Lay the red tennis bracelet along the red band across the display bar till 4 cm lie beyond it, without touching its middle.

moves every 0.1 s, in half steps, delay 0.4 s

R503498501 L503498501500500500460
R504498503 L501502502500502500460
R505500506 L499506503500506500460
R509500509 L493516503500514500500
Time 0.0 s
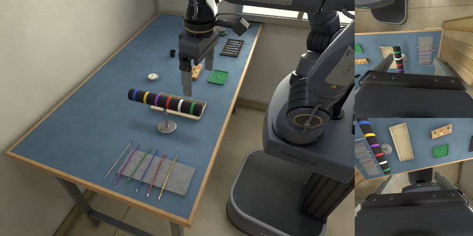C545 R523592452500600500549500587110e599542467 L512593377500600500451500413110e586537351

R511498514 L487528504500522500460
R514498520 L480540505500530500460
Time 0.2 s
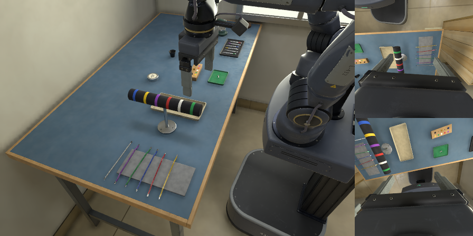C545 R523591452500600500549500587110e599542467 L512593377500600500450500413110e586537351

R517498525 L478546506501536502460
R518498529 L476550505501538502460
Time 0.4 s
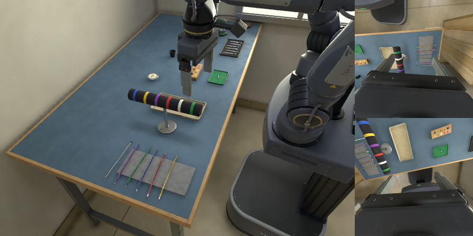C545 R523592452500600500549500587110e599542467 L511594377500600500448500415095e585537351

R522498532 L474552506498540501500
R524498535 L472554507498540501500
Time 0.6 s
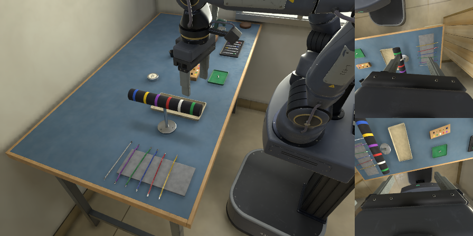C545 R524592454500600500549500587110e600541468 L509598378501600500440500420066e583537352

R523498538 L475554508501538502500
R524500540 L474556506501538502500
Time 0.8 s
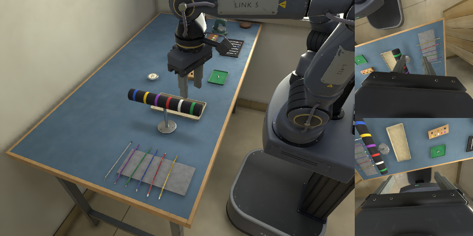C545 R525592457500600500549500587110e602541470 L506603379500600500429500429037e581536353

R525498539 L474554506500538500500
R526498541 L474558506500540500500
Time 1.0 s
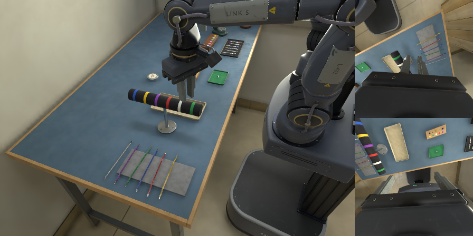C545 R527592460500600500549500587110e604540472 L503609379500600500420500440019e577537354

R526498541 L474560506501540502500
R526498541 L475564508501540502500
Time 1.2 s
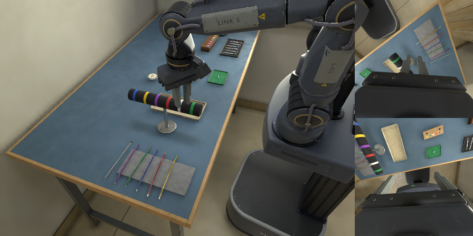C545 R530592464500600500549500587110e607539474 L500615380500600500412500452019e573537355

R525498539 L473566509501538502500
R524500537 L472568507498538501500
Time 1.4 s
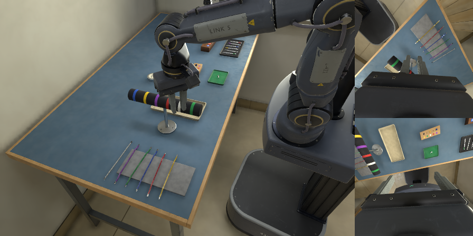C545 R532592468500600500549500587110e609538476 L497621380501600500406501466019e569538357

R522498536 L474572506498538501500
R520498533 L474580506501538502500
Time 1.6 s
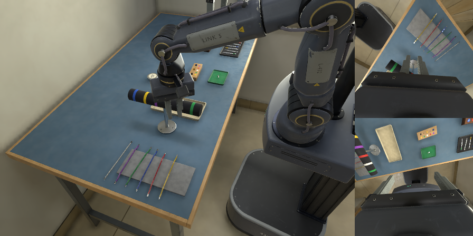C545 R534592473500600500549500587110e612537478 L494628381500600500402500480019e564539358

R520498528 L476588505501536502500
R518500524 L480588505501530502500
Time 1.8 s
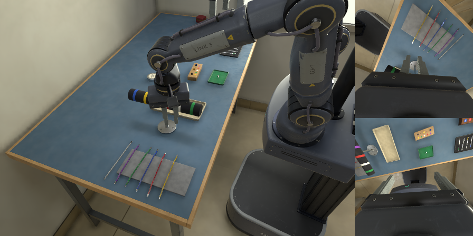C545 R537592477500600500549500587110e615536480 L491636382500600500400500494019e558540360

R515498522 L487576504501520502500
R512498516 L494554501501512502500
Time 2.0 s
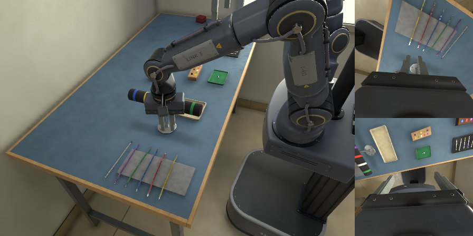C545 R539591480500600500549500587110e617536481 L488644382501600500400501509019e552543361

R509500509 L500534500
R504500505 L503516501498502501500
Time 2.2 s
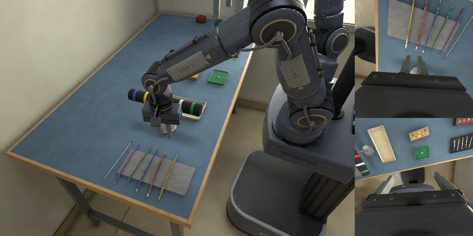C545 R541592483500600500549500587110e619536483 L485654383500600500402500522019e545546362

R504498503 L503506501
L501500502500500500500
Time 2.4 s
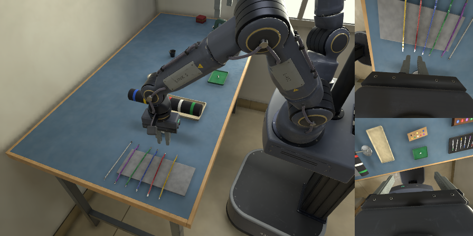C545 R542591486500600500549500587110e620536484 L484662383500600500404500528019e540550363

hold
hold
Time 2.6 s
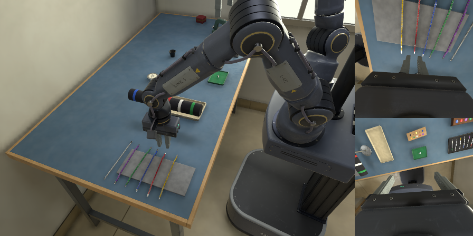C545 R542592486500600500549500587110e621535484 L484665383500600500404500529019e538552363

hold
L503496501
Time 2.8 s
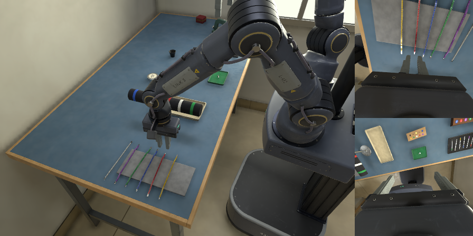C545 R542592486500600500549500587110e621535484 L483665383500600500404500530019e537552364

R505498502 L504496500
L504496500
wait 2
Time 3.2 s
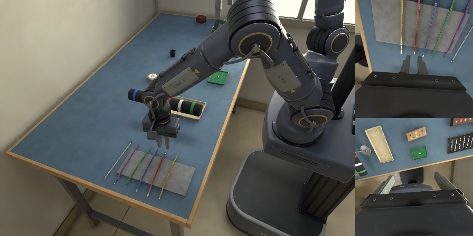C545 R542591486500600500549500587110e621535484 L483665383500600500404500529019e537552364

hold
L501508502
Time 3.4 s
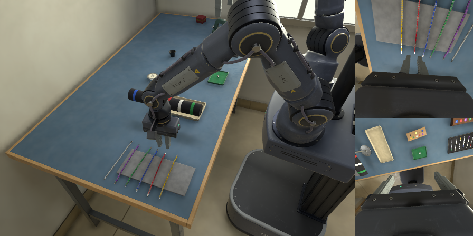C545 R542591486500600500549500587110e621535484 L484665383500600500404500529019e537552364

L501522502
L498538501500502500500
L498546501
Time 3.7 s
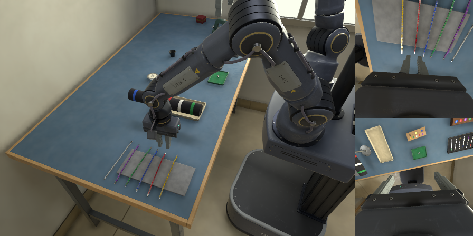C545 R543591487500600500549500587110e621535484 L484665383500600500404500529019e537552364

L500544500
L502534499
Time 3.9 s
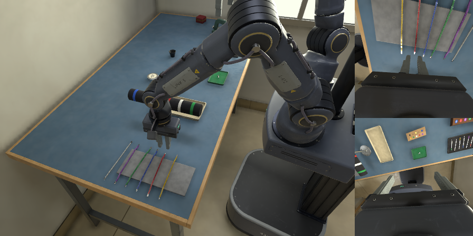C545 R543591487500600500549500587110e621535484 L484666383500600500404500529019e537552364

L503522501
L503512501
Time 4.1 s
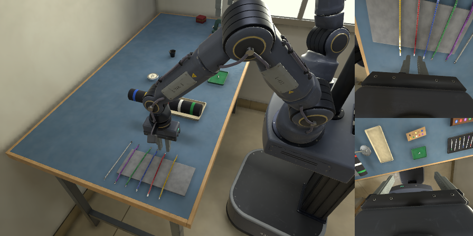C545 R543591487500600500549500587110e621535484 L483671384500600500405500530019e534554364

L503504501
hold
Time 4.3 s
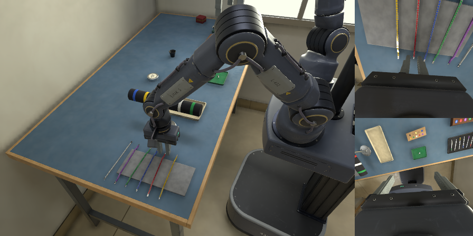C545 R543591487500600500549500587110e621535484 L483676384500600500405500530019e531557365

hold
L503502501500500500495
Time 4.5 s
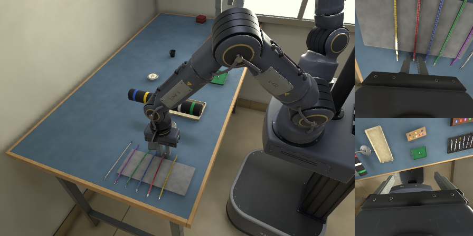C545 R543591487500600500549500587110e621535484 L483678384500600500405500530018e530559365

L503500501500500500481
hold
hold
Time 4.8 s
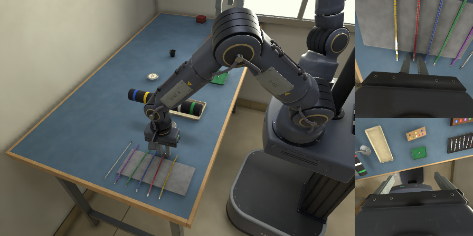C545 R543591487500600500549500587110e621535484 L483678384500600500405500530019e530559365

hold
hold
hold
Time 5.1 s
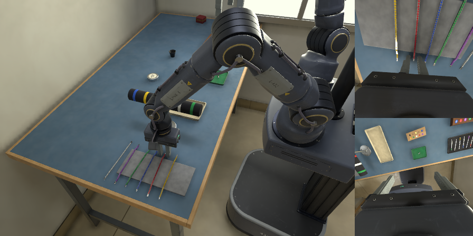C545 R543591487500600500549500587110e621535484 L483678384500600500405500530013e530559365

L502492499
L502484499
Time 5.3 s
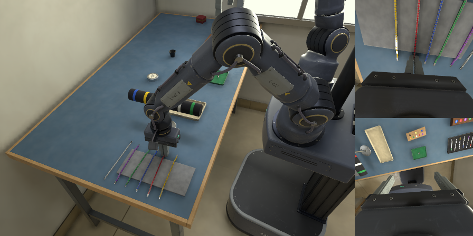C545 R543591487500600500549500587110e621535484 L483678384500600500405500530003e530559365

L503468501
L503454501
L503440501
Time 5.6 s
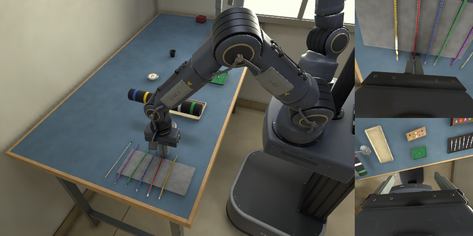C545 R543591487500600500549500587110e621535484 L483678384500600500405500530003e530559365

L500428500
L501422502
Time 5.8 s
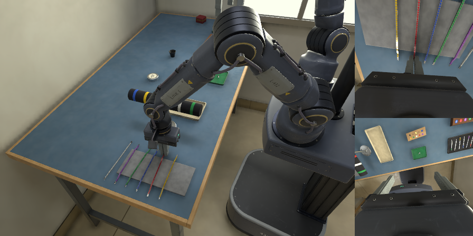C545 R543591487500600500549500587110e621535484 L483676383500600500405500530003e531558365

L503418501
L504422503500502500500
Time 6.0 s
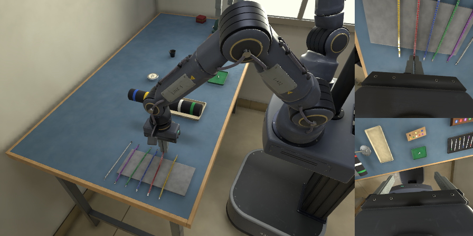C545 R543591487500600500549500587110e621535484 L483670384500600500405500530003e533556365

L502426504
L503434512500502500500
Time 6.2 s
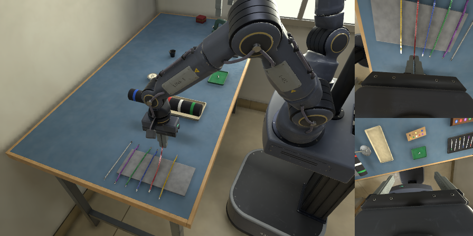C545 R543591487500600500549500587110e621535484 L483662383500600500405500530003e537552364

L504438522500504500500
L508436534500504500500
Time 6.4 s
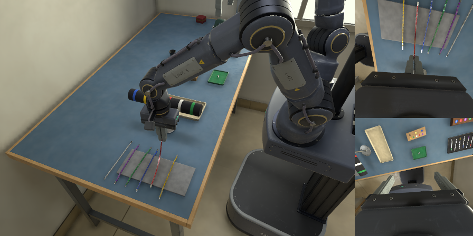C545 R543591487500600500549500587110e621535484 L483654384500600500405500530003e541549363

L509434542500504500500
L510430553500504500500
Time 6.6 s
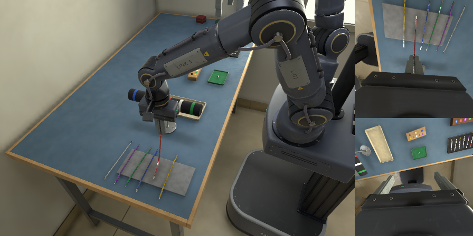C545 R543591487500600500549500587110e621535484 L483646384500600500405500531003e545547362

L511430564500504500500
L510434562500504500500
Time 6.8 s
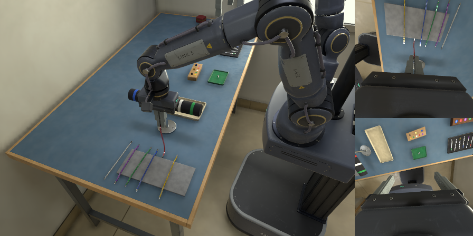C545 R543591487500600500549500587110e621535484 L484640387500600500406500533003e548545362

L511442555500504500500
L509450547
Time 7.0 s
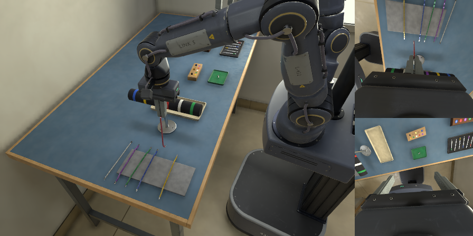C545 R543591487500600500549500587110e621535484 L484633392500600500406500534003e550543363

L507462537500502500500
L506474526
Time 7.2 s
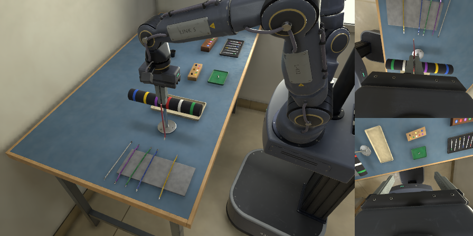C545 R543591487500600500549500587110e621535484 L485626399499600500406499535003e552542364

L505484515
L503492507
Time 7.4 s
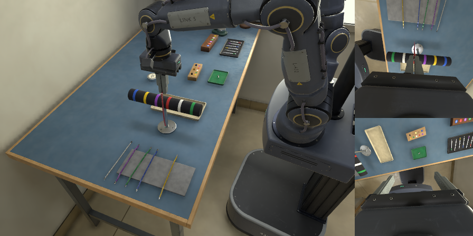C545 R543591487500600500549500587110e621535484 L486620404499600500407499537003e552542365

hold
hold
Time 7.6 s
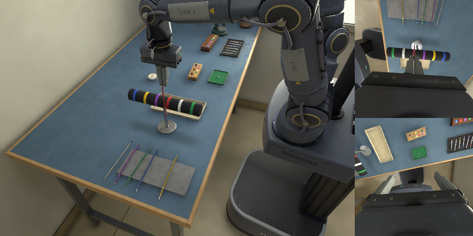C545 R543591487500600500549500587110e621535484 L486616408500600500407500537003e552542366

hold
hold
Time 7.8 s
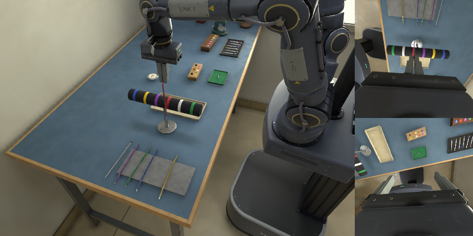C545 R543591487500600500549500587110e621535484 L487615409500600500407500537003e552542367

hold
hold
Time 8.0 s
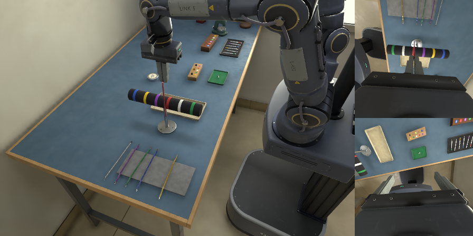C545 R543591487500600500549500587110e621535484 L487615409500600500407500537003e552542367

L504500505
L507504514
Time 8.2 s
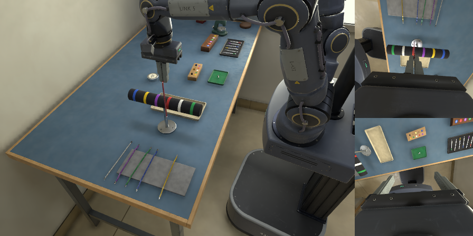C545 R543591487500600500549500587110e621535484 L487615409500600500407500537003e552542367

L512508530496500502500
L517510541493500503500
